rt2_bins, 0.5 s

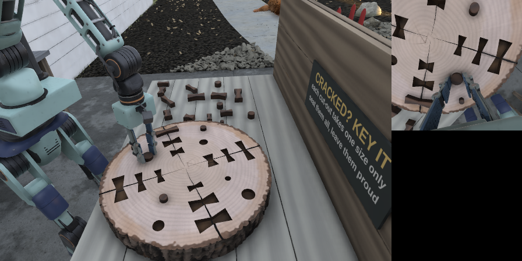R 500 3 90, 0 0 -100, -26 -96 0, 36. Base. Camera 903 -437 574, -37 72 -59, 91 40 -8

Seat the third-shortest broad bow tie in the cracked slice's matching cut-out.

0 127 131 140 128 128 128 175 128 128 128
